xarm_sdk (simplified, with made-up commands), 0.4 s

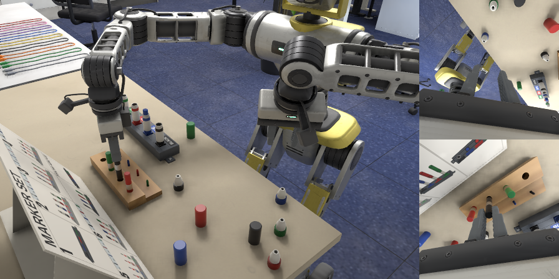R 514 -206 107, 0 0 -100, -51 -86 0, 13. L 334 122 210, -31 -22 -92, 58 -82 0, 35. Base. Camera 854 387 601, -62 -54 -57, -66 75 1
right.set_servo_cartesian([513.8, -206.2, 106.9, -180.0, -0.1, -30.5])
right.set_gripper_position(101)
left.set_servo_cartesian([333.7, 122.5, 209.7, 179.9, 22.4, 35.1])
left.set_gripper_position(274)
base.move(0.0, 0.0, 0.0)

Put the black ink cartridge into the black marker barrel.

right.set_servo_cartesian([478.7, -214.4, 175.4, -180.0, 0.0, -30.5])
right.set_gripper_position(55)
base.move(0.1, -0.1, 0.0)
